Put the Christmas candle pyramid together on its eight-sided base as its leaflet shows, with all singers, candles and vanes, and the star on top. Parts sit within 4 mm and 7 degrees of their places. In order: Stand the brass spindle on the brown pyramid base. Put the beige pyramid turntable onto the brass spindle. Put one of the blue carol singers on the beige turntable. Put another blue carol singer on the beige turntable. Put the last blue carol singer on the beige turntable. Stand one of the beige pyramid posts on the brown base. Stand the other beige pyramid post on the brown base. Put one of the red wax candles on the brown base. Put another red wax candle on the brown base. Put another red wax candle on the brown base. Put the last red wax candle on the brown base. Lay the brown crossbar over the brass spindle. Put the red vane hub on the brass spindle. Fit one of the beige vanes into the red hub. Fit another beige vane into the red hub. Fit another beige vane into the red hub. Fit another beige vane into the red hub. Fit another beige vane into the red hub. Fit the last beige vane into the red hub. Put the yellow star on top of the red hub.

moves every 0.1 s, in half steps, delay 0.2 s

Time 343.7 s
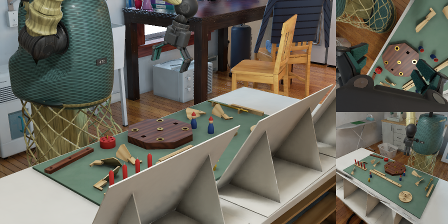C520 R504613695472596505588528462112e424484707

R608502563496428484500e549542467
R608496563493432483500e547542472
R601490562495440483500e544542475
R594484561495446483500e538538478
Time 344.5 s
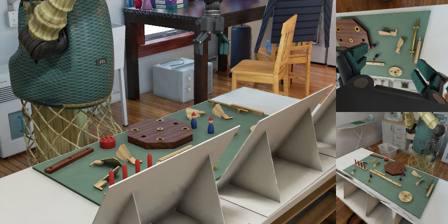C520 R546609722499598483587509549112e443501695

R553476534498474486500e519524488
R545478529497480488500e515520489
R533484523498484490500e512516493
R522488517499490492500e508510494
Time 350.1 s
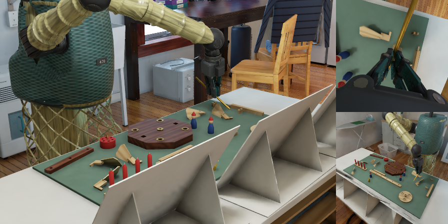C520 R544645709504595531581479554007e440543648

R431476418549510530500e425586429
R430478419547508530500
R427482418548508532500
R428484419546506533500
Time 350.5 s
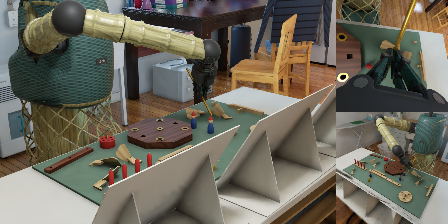C520 R529639691491577563590479539007e422560630

R426486420541502531500
R425488423538502530500
R425494429535500527500
R429498438529498523500
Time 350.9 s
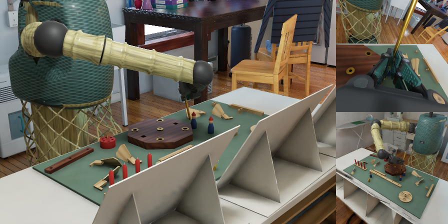C520 R513636673481550585595489528007e409572621

R438504459519498516500
R445510477511498511500
R462514498505498507500
R478514509
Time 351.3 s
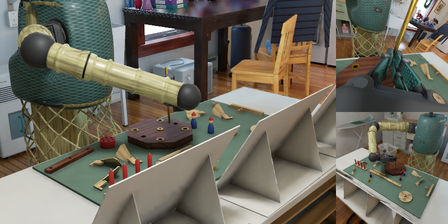C520 R498635660475528593597498526007e399580617

R491508510
R498502505
hold
hold
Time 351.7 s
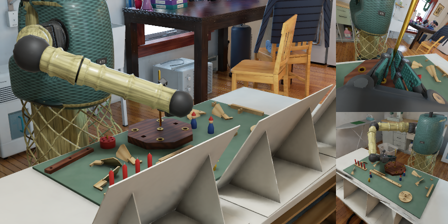C520 R492638661474525593596500527007e395581616

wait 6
R499498503
hold
hold
hold
R501500502
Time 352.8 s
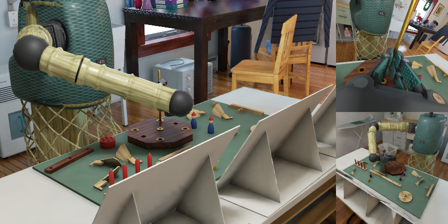C520 R492638661474525593596500527007e395581616

R501502502
R500506500
R498508501
R498508501
hold
R501504502
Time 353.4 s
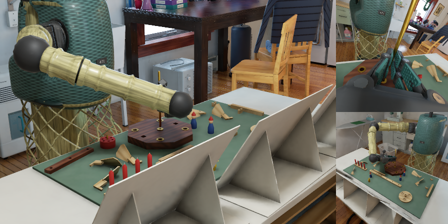C520 R492639661474525593596500527007e395581616

R501508502
R501512502
R500512500e497510499
R501510502e497510499
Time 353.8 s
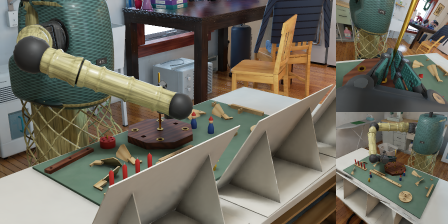C520 R492641661474525593596500527007e396582616

R501510502e500506500
R501510502e500506500
R501510502
R501508502
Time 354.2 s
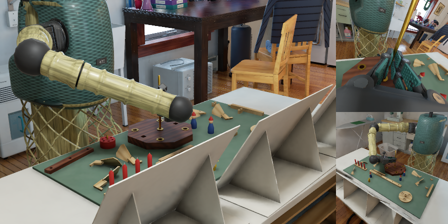C520 R492643661474525593596500527007e396584616

R501508502
R501510502
R501508502
R501506502
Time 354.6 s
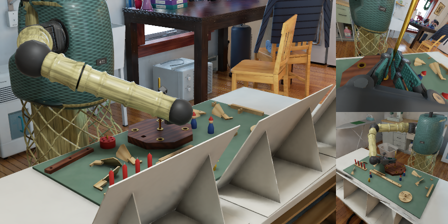C520 R492645661474525593596500527007e396585616

hold
hold
hold
R500500500
hold
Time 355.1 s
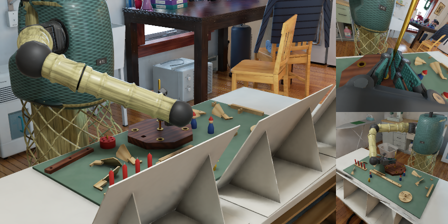C520 R492647661474525593596500527007e397586616

hold
R501500502
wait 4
R500500500500500500511
hold
hold
hold
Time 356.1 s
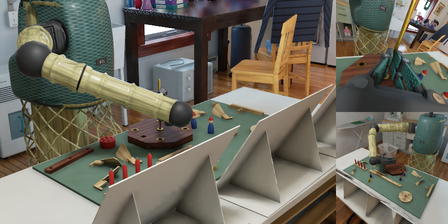C520 R492647661474525593596500527014e397586616

hold
hold
hold
hold
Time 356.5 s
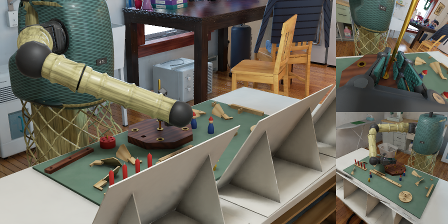C520 R492647661474525593596500527019e397586615

hold
hold
hold
hold
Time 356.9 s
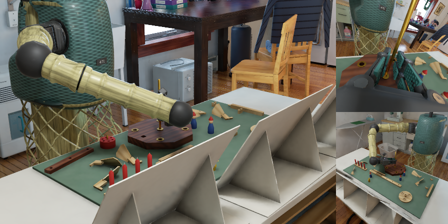C520 R492647661474525593596500527019e397586616

hold
R507498486
R519498473497504499500
R548496476494510500500
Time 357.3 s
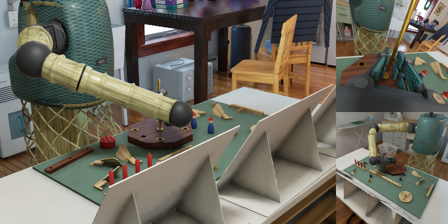C520 R492647660474525593596500527019e397586616

R576496490488516503500
R598498503484522502500
R609502511482528503500
R610504515482534503500
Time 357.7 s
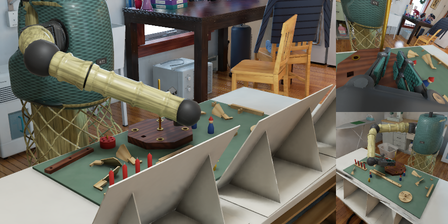C520 R504646656481530593598503519019e403585617

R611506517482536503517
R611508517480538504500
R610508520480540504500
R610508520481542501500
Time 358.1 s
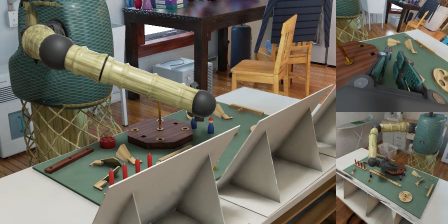C520 R528647659502542591600507495025e414582621

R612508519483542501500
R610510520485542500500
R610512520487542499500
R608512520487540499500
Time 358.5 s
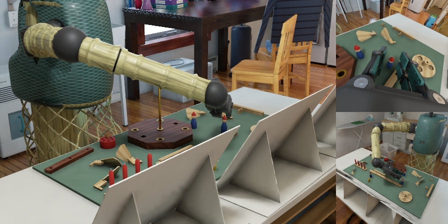C520 R552649662525553581594507466036e424577626

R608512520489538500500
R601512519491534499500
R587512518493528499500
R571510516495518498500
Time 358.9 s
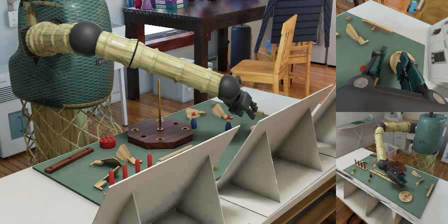C520 R575652666545560567581504442036e435574633

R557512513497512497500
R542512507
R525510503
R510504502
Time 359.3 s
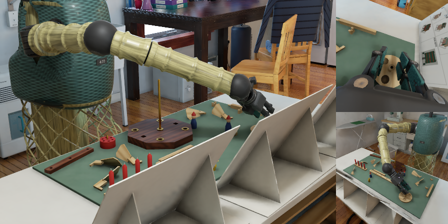C520 R589655669553561559574501433036e446575641

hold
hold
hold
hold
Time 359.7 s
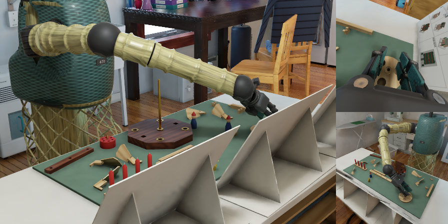C520 R591656670553561559574501432036e449577642

hold
R500506500
R500512500
R499520498498500501500
R499524498
R500524500
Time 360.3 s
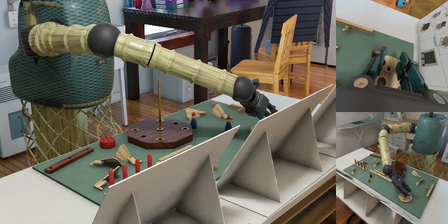C520 R591656669553561559573501432036e449577642

R500522500
R500516500
R500510500
R500504500
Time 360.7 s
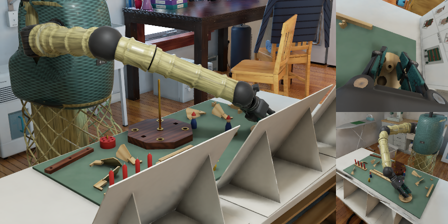C520 R591661669553562558574500432036e449580642

hold
R501500502500500500465
hold
hold
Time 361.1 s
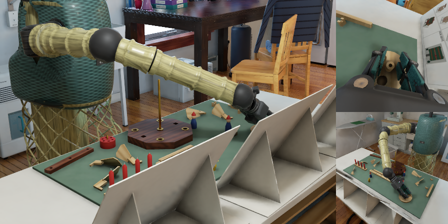C520 R591663669553562558573500432036e450581642

hold
hold
hold
R491482499500498500500
R476462499500496500500
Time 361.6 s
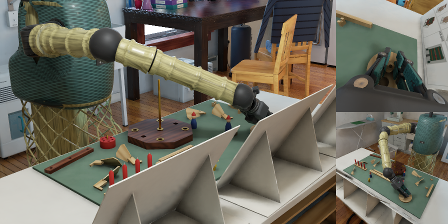C520 R591663669553562558574500432017e450581642

R450442499498490501500
R428434499499482503500
R414432497499478503500
R410434498499474503500e435456468
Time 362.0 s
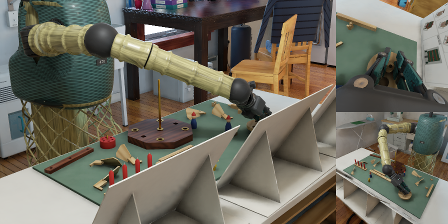C520 R586657669551562559576500435017e445575640

R409434499499472503500
R408432497499472503500
R406432498501470502500
R406434498500470500500
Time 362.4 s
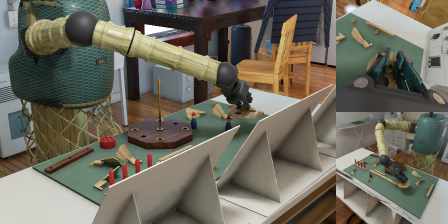C520 R567642668540563566585500448017e431564633

R406438498501470502500
R404438498501470502500
R404438498503472501500
R403438497503474501500
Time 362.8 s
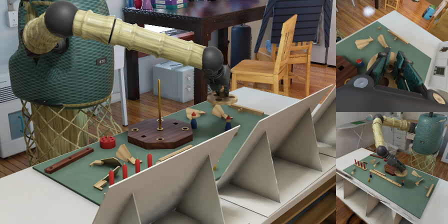C520 R550630668528563572593500464017e417556628

R403440497503478501500
R403442497503482501500
R400446498
R401450496
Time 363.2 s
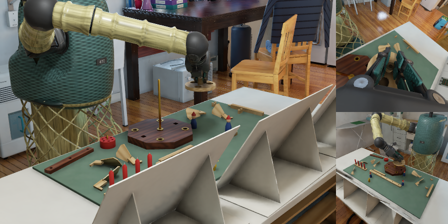C520 R527615667513562577599500483017e402550625

R403456497
R410464498
R426482498
R441498498
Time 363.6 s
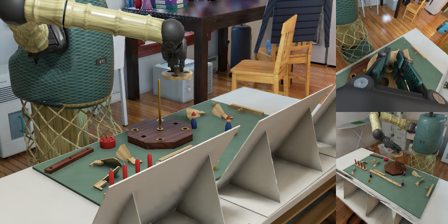C520 R506605667511562578599500487017e382545623

R462512498
R482518499
R496512502500498500500
hold
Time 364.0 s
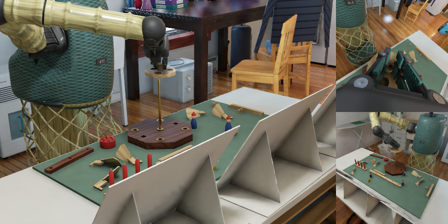C520 R493603666510561578599500487017e369546622

hold
hold
hold
hold
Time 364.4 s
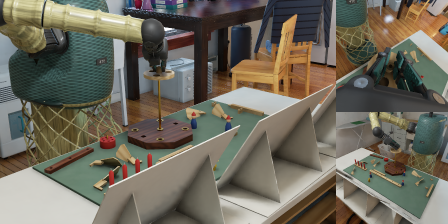C520 R492605666509561578599500488017e369546621

hold
R500502500
R500504500
R500506500502500499500
R501508502e500514496
R501508502
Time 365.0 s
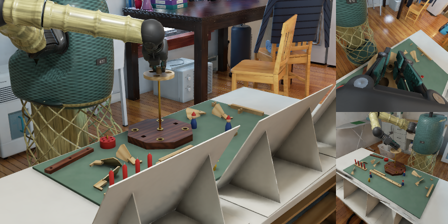C520 R492605666509561578599500488017e369547621

R500506500
R500506500
R501508502
R501510502
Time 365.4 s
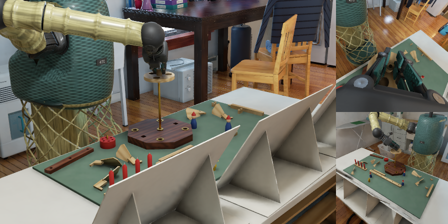C520 R492607666510561579599500488017e369549621

R500510500
R500510500
R500508500
R501506502
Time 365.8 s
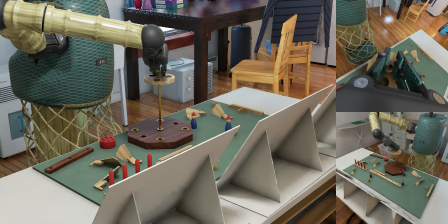C520 R492609666510561579599500488017e369549620

hold
hold
hold
R500510500
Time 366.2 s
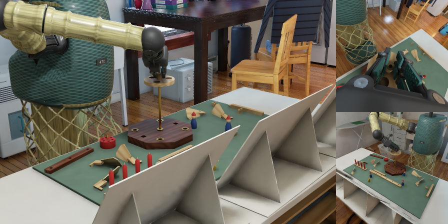C520 R492611666510561579599500488017e369550620

R498522501
R498538501
R500550500
R502562499
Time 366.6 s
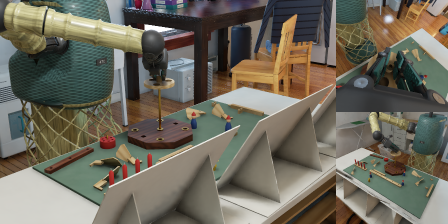C520 R492614666510561579599500488017e370551620

R499572498
R500574500
R500574500
R500570500
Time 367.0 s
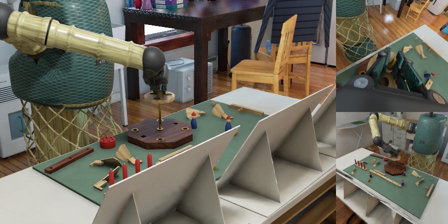C520 R492628666509561579599500488017e372556618

R500564500
R501556502
R501550502
R501542502
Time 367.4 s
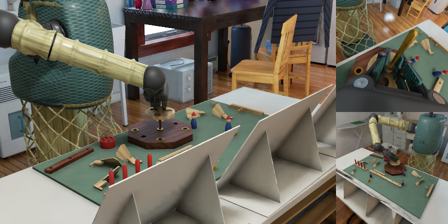C520 R492643666509561579599500488017e375562616

R500536500
R500528500
R501522502
R501516502
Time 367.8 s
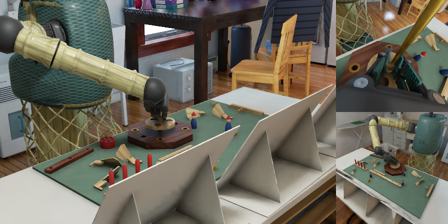C520 R492652666510561579599500488017e377566616

R500510500
R500504500
hold
hold
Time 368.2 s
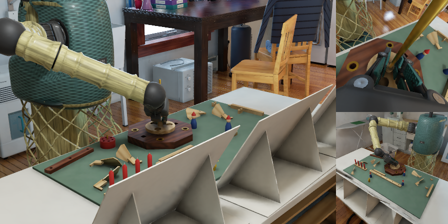C520 R492656666509561579599500488017e378567615

R501498502500500500513
hold
hold
hold
hold
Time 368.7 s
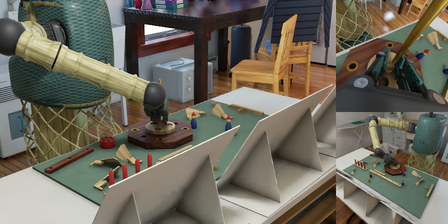C520 R492655666510561579599500488022e378568615

hold
R498488486
R497476471
R495468463
R498468460
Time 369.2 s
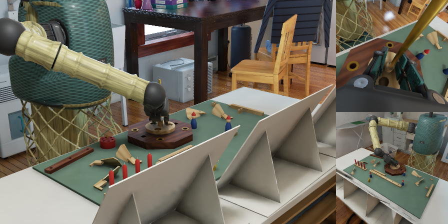C520 R492655665510561579599500488031e378567615

R512472456496502502500e501492502
R530476453490504502500e519486505
R564482461483506505500e555472512
R592488477474508506500
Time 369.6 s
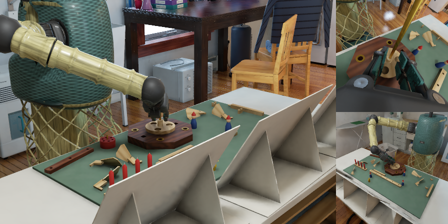C520 R492648656510562578599500487031e376565616

R600494513468508507500
R593498546468510507500
R573502576469512504500
R554506594471510503500
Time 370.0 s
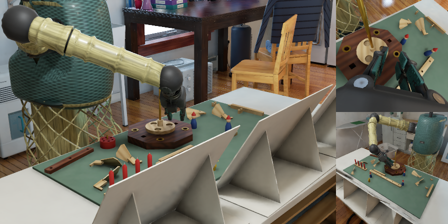C520 R509646651511574566598502482031e391557620

R534506598481508501500
R524506594489504500500
R514508576
R511508563e525494513
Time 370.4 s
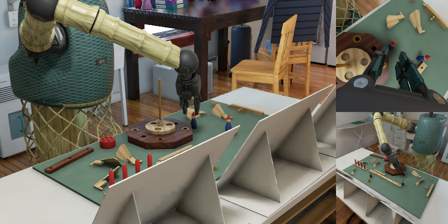C520 R521646669512585551597501475031e407543630

R506508547
R504506531
R502502516
hold
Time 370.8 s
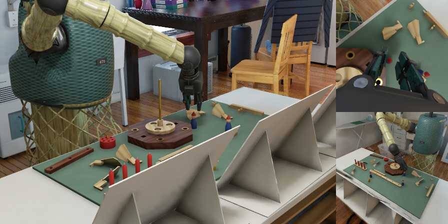C520 R524648683512586549597501475031e413540634

hold
hold
hold
R501502502
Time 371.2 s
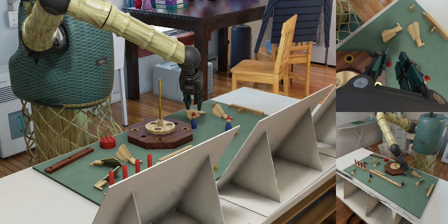C520 R524648685512586549597501475031e414540634

R501506502
R501510502
R500512500
R500516500
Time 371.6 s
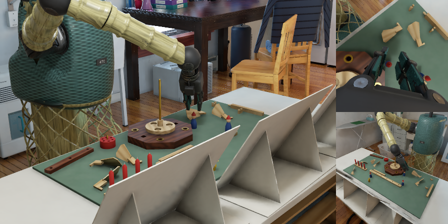C520 R525649685512586549597500475031e415541634

R500520500
R500526500
R500530500
R499534503
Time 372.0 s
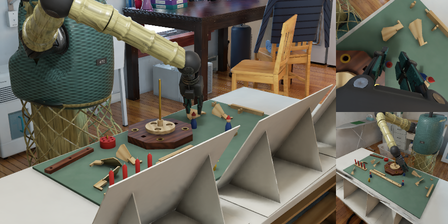C520 R525653685512586549597500475031e416542634

R501536502
R500534500
R500528500
R498520501
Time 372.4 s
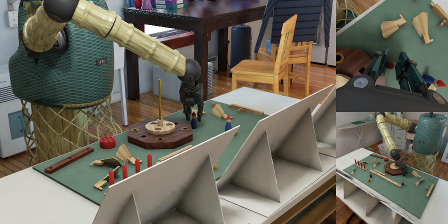C520 R525660685512586549597501475031e418546633

R501512502
R501506502
hold
R500500500502500499485
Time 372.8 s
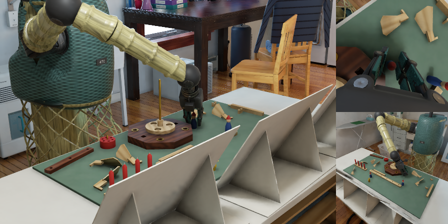C520 R525665685512586549597501475031e419548632

hold
R500500500500500500500
hold
hold
